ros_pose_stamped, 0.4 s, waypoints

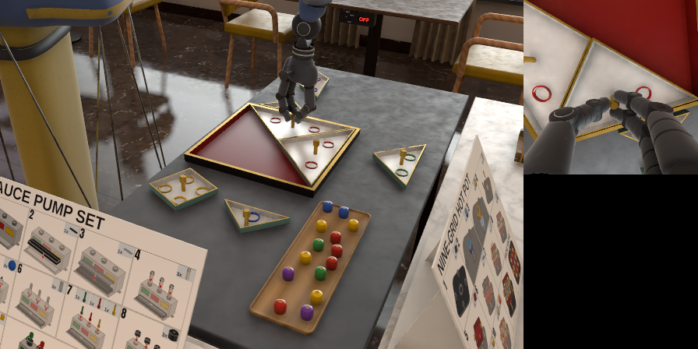R 633 -87 56, -5 2 -100, -72 70 5, 1, tips 0 -12 177, 15 14 179, -15 9 177. Base. Camera 589 -1496 737, -3 85 -53, 100 5 2
pose: {position: {x: 0.6333, y: -0.0874, z: 0.0555}, orientation: {x: 0.389, y: -0.921, z: -0.020, w: 0.020}}
gripper: {position: 0.0006}
thumb: {thumb_x: 0.0000, thumb_y: -0.0117, thumb_z: 0.1769}
index: {index_x: 0.0152, index_y: 0.0139, index_z: 0.1786}
middle: {middle_x: -0.0152, middle_y: 0.0089, middle_z: 0.1774}
base: {forward: 0.0000, left: 0.0000, turn_left: 0.000}

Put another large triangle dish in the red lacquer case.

pose: {position: {x: 0.6339, y: -0.0872, z: 0.0546}, orientation: {x: 0.389, y: -0.921, z: -0.021, w: 0.020}}
gripper: {position: 0.0027}
thumb: {thumb_x: 0.0000, thumb_y: -0.0133, thumb_z: 0.1769}
index: {index_x: 0.0152, index_y: 0.0157, index_z: 0.1787}
middle: {middle_x: -0.0152, middle_y: 0.0106, middle_z: 0.1775}
